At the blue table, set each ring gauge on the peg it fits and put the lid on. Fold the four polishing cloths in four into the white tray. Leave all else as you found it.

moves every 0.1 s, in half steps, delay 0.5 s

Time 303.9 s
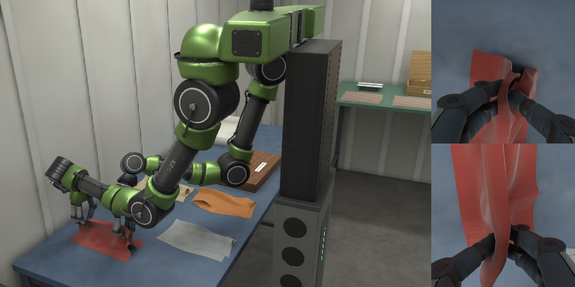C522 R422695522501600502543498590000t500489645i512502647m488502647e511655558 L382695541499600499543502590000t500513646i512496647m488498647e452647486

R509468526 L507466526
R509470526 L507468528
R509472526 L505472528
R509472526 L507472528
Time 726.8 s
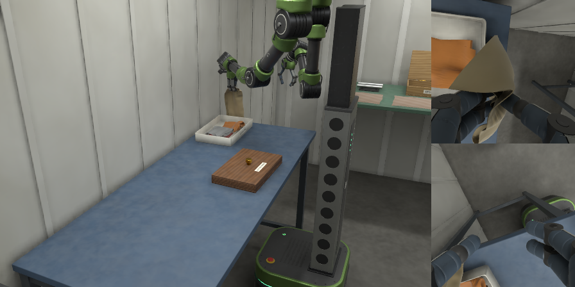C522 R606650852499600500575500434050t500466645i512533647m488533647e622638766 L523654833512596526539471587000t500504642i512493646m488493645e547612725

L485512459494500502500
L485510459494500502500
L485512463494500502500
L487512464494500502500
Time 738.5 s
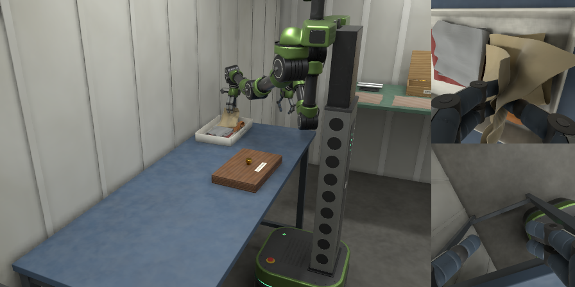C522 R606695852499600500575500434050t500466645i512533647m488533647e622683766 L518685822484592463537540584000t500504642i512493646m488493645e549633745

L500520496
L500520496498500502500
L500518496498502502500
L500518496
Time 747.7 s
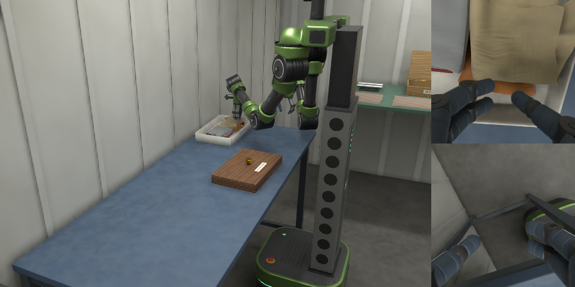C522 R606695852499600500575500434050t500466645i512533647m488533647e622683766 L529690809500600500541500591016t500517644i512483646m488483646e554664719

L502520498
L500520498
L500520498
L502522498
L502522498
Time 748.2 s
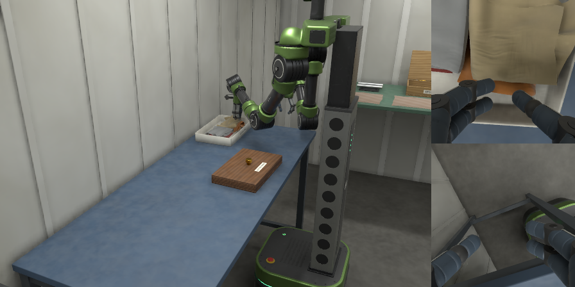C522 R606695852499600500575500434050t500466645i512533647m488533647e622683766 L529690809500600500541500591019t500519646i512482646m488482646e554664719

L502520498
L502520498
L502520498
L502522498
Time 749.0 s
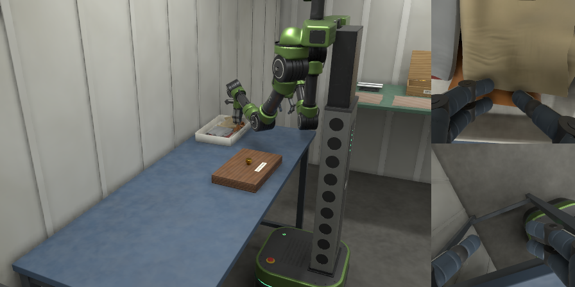C522 R606695852499600500575500434050t500466645i512533647m488533647e622683766 L529698810500600500541500591020t500519646i512482646m488482646e554666717

hold
hold
L502486498
L502474498
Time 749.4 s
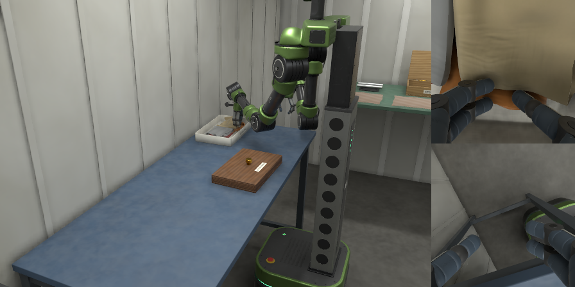C522 R606695852499600500575500434050t500466645i512533647m488533647e622683766 L529702810500600500541500591020t500519646i512482646m488482646e555666716

L502466498
L502464496
L500464498
L500464498
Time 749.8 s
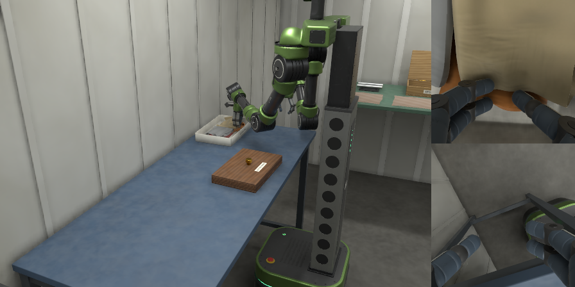C522 R606695852499600500575500434050t500466645i512533647m488533647e622683766 L529702810500600500541500591020t500519646i512482646m488482646e555666716

L498462498
L496462494t500505500i500496500m500496500
L490460492500498500500t500506500i500495500m500495500
L484458491500496500500t500504500i500496500m500496500
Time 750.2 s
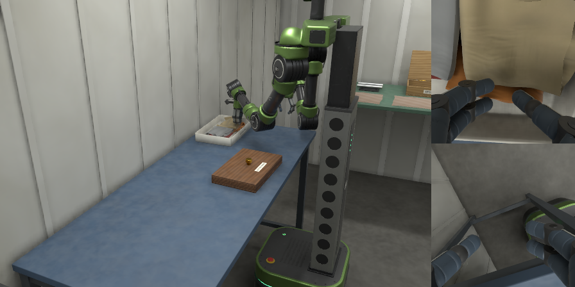C522 R606695852499600500575500434050t500466645i512533647m488533647e622683766 L529697810500600500541500591020t500519646i512482646m488482646e554666717

L480456491500496500500t500507500i500492500m500493500
L478456489500496500500t500504500i500496500m500496500
L478456489500496500500t500510500i500490500m500490500
L476456487500496500500t500503500i500497500m500496500
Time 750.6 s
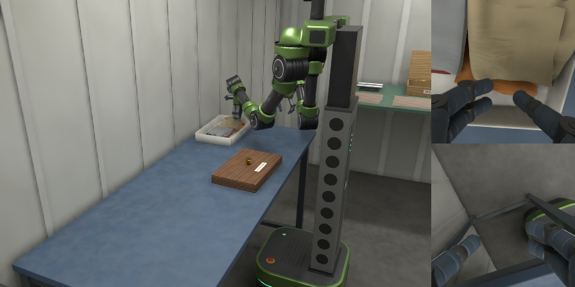C522 R606695852499600500575500434050t500466645i512533647m488533647e622683766 L529691810500600500541500591023t500521646i512480646m488480646e554664718

L476456487500496500500t500510500i500490500m500490500
L474456487500496500500t500503500i500497500m500497500
L473458485500496500500t500511500i500489500m500490500
L471458483502494500500t500503500i500496500m500497500
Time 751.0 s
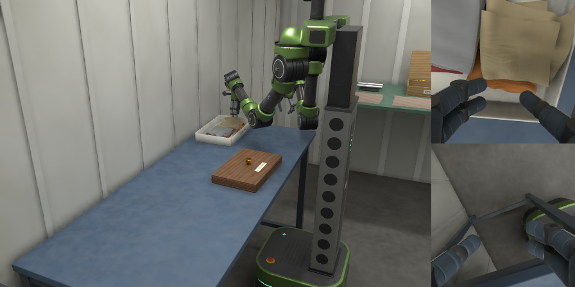C522 R606695852499600500575500434050t500466645i512533647m488533647e622683766 L525683808500600500539500592037t500527646i512474646m488474646e552663720

L469460481502494498500t500510500i500490500m500490500
L467460481504494498500t500503500i500497500m500496500
L467460481t500509500i500491500m500490500
L467460479502494500500t500503500i500496500m500496500
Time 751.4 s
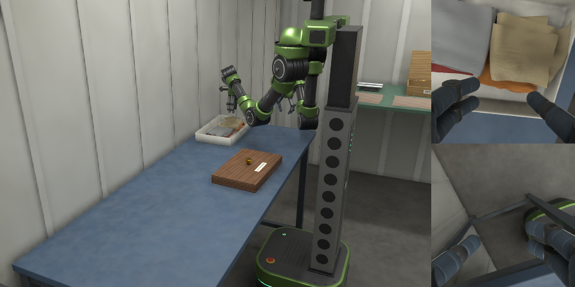C522 R606695852499600500575500434050t500466645i512533647m488533647e622683766 L521676807500600500537500593052t500535646i512466646m488466646e549661721

L467460481502494500500t500509500i500491500m500491500
L467460479502494500500t500504500i500496500m500496500
L467460481502494500500t500508500i500492500m500492500
L467460481504494500500t500504500i500495500m500496500
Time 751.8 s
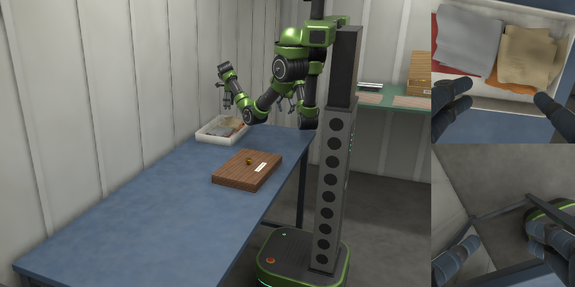C522 R606695852499600500575500434050t500466645i512533647m488533647e622683766 L515669804501600502534498594067t500543646i512458647m488458647e545659722

L467460481t500508500i500492500m500492500
L469462481502496498500
L479474485
L490486490
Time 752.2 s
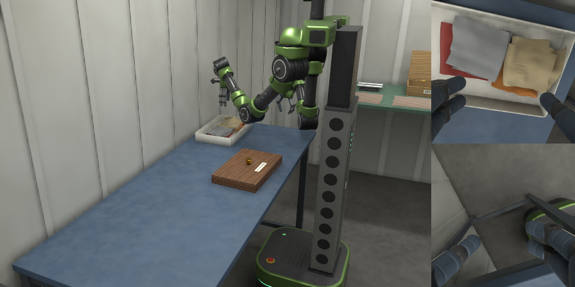C522 R606695852499600500575500434050t500466645i512533647m488533647e622683766 L509663801501600503530497595082t500550646i512451647m488451647e541657722

hold
hold
hold
R502494498 L502494498
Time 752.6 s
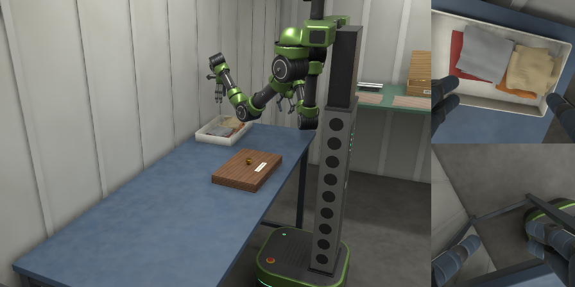C522 R606695852499600500575500434050t500466645i512533647m488533647e622683766 L504656798502600505528495596098t500558646i512443647m488443647e537654722

R502484498e500486502 L502484498e500486500
R502468498e500470500 L502468498e500470500
R500450496e500454502 L502450496e500454500
R500436496e500448506 L502438496e498446502
R500436496e500448508 L502436496e498444502
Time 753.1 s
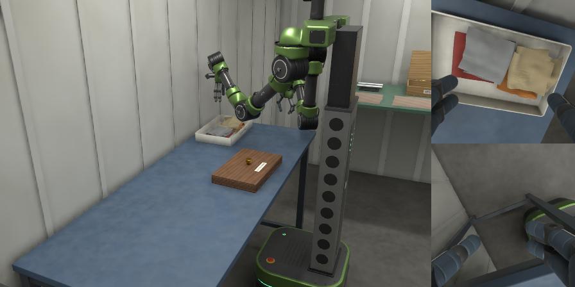C522 R606695852499600500575500434050t500466645i512533647m488533647e622683766 L503655798502600505527495596099t500559646i512443647m488442647e536653723

R502440498e500448506 L500440498e498446502
R502448498e500448502 L500448498e500448500
R502448498e500448500 L500448498e500448500
R500448498e500448500 L500448496e500450498
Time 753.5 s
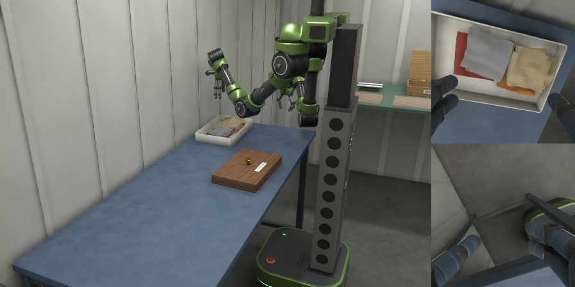C522 R606689852499600500575500434050t500466645i512533647m488533647e622679767 L503649798502600505527495596099t500559646i512443647m488442647e536649723

R500448498e500448500 L502448496e500450500
R500448498e500448500 L502448496e500450498
R502454498e500448496 L502454498e502452498
R502468496e500456492 L502468498e504462496
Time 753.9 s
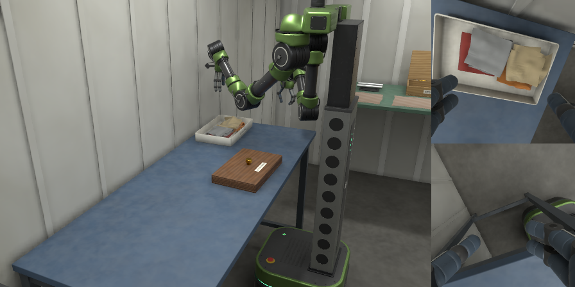C522 R606679852499600500575500434050t500466645i512533647m488533647e622670767 L503639798502600505527495596099t500559646i512443647m488442647e536640723

R502484496
hold
hold
hold
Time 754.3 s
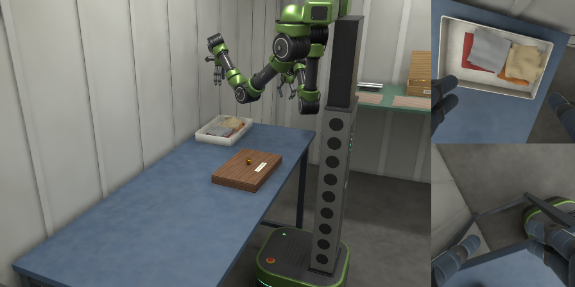C522 R606670852499600500575500434050t500466645i512533647m488533647e622661767 L503630798502600505527495596099t500559646i512443647m488442647e536631723

hold
hold
R500494496t500495500i500505500m500505500 L501504464502494502500t500502500i500497500m500498500
R498492496t500496500i500504500m500504500 L500510432502488502500t500504500i500495500m500496500
R498490496t500491500i500509500m500510500 L499518408502484500500m500496500
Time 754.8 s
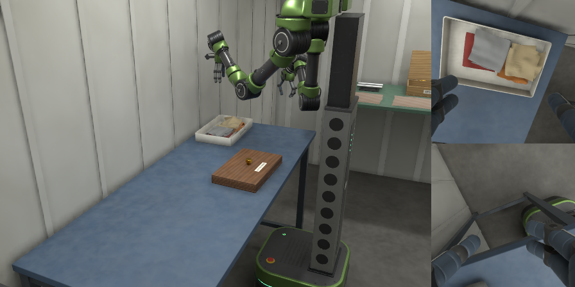C522 R606668852499600500575500434050t500466645i512533647m488533647e623656766 L503628798502600505527495596099t500559646i512443647m488442647e536626723

R498490494t500497500i500504500m500504500 L499518402502484500500t500505500i500496500m500495500
R498490494t500490500i500510500m500510500 L501520402500484500500
R498490496t500496500i500504500m500503500 L501520404500484500500t500504500i500496500m500496500
R498490498t500489500i500511500m500511500 L501520404500484500500
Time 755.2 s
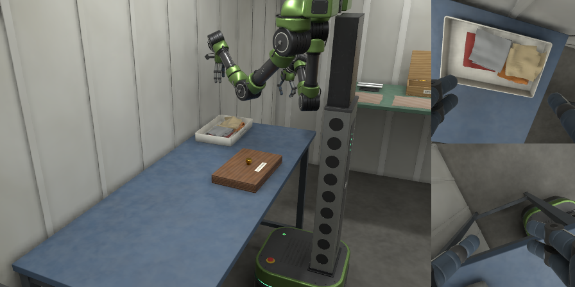C522 R606668852499600500575500434054t500464645i512535647m488535647e622656766 L503628796501600505526495596101t500560646i512441647m488442647e536627722

R498490498t500496500i500504500m500504500 L501520404500484500500t500503500i500496500m500496500
R498490496t500489500i500511500m500511500 L499520404500484500500
R498490496t500496500i500504500m500504500 L499520404500484500500t500504500i500496500m500496500
R498490496t500489500i500511500m500511500 L499520404500484500500i500498500
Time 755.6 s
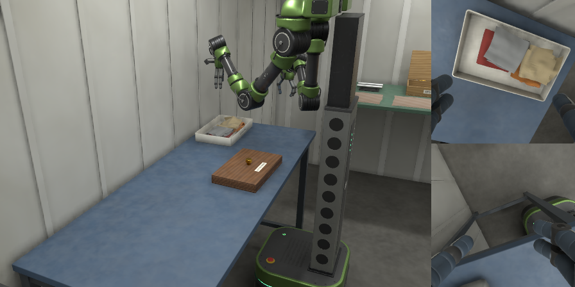C522 R605666852499600500575500434070t500456646i512543647m488543647e622656767 L502632779500600507516493598112t500565646i512437647m488436647e539636711

R498490496t500496500i500505500m500505500 L501520404500484500500t500504500i500497500m500497500
R498490496t500489500i500512500m500512500 L501520404500484500500i500498500m500498500
R496492496t500495499i500505499m500505499 L501520404500484500500t500503500i500496500m500497500
R496492496t500488499i500512499m500512499 L499520404502484500500
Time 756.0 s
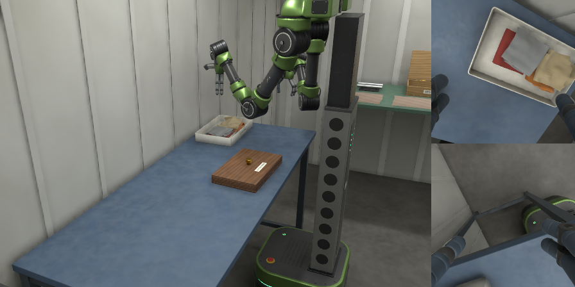C522 R605665852499600500575500434088t500447646i512552647m488552647e622656768 L502635763500600507506493600119t500569646i512432647m488432647e542643701

R498492496t500489500i500511499m500511499 L501518408502486500500
R500492498m500510500 L500512436500490500500
R500494498 L501506466
Rt500499500
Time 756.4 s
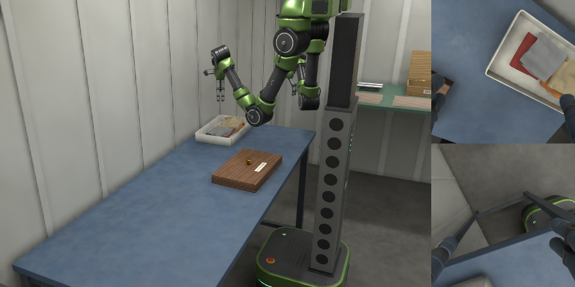C522 R604663852499600500575500434107t500438646i512562647m488562647e622656768 L502639747499600508497492600126t500573646i512428647m488428647e547648690

hold
hold
hold
hold
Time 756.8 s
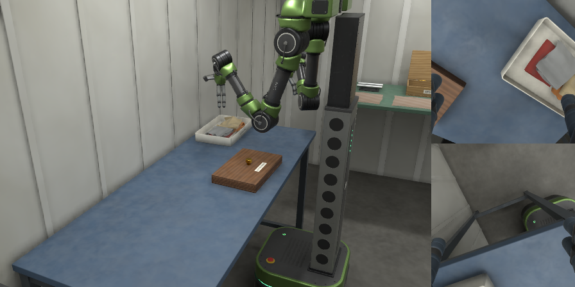C522 R604662851499600500575500434126t500426646i512574646m488574646e622656769 L501642733498600509489491599126t500575646i512426647m488426647e553652681

B498502500
B492508500
B482516500
B473524500
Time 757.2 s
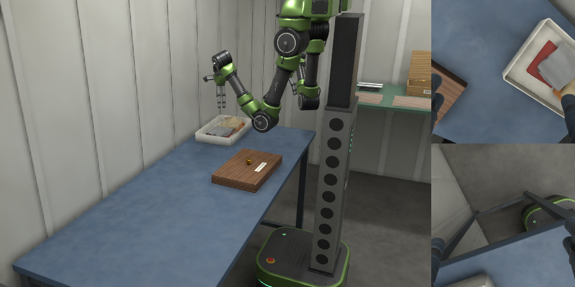C522 R604662851499600500575500434126t500425646i512574646m488574647e622656769 L501642733498600508489492599126t500575646i512426647m488426647e553652680

L508496486502500500500 B465532500
B458538501
B453542501
B451544500
B450545500
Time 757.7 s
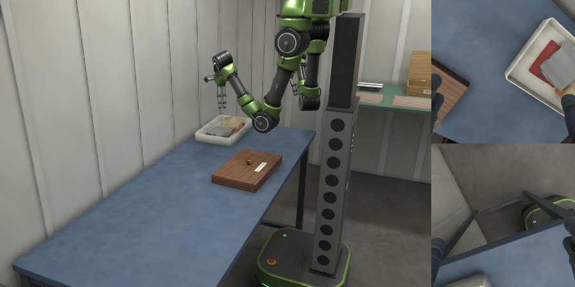C522 R605663848500600499575500434126t500425646i512574646m488574647e624656765 L502643730498600507489492599126t500575646i512426647m488426647e555652676

B451544500
B455541501
B460536501
B466530501
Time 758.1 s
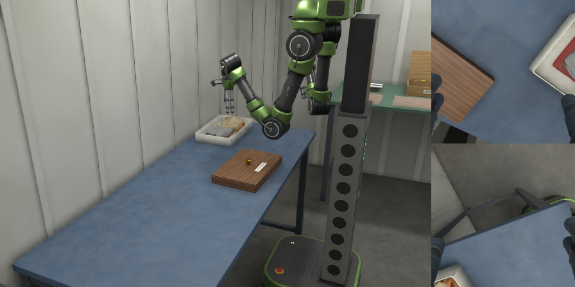C522 R614662826499600500575501434126t500425646i512574646m488574647e633656744 L512642707498600508489492599126t500575646i512426647m488426647e564652655

B474523500
B484515500
B493507500
B496506500
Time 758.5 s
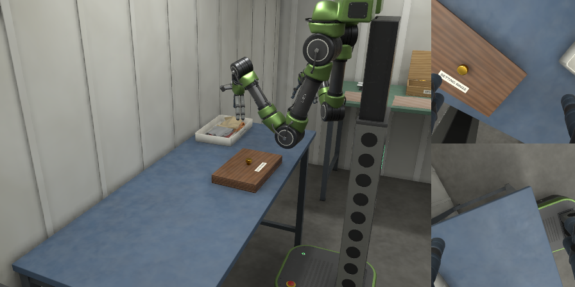C522 R625662801499600500575501434126t500425646i512574646m488574647e643656720 L522642683499600508489492599126t500575646i512426647m488426647e574652631

R498504506 B494512500
B489522499
B483532499
B478541500
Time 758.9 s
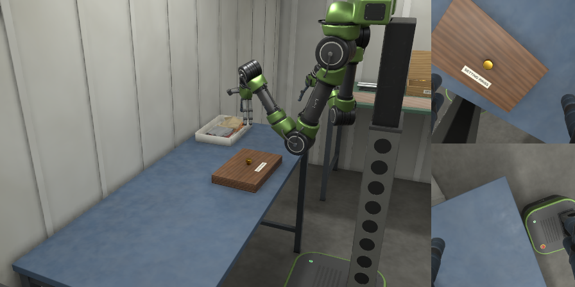C522 R631662786499600500575501434126t500425646i512574646m488574647e649656706 L529642668498600509489491599126t500575646i512426647m488426647e580652616

B474548500
B472553500
B469558499
B468561499
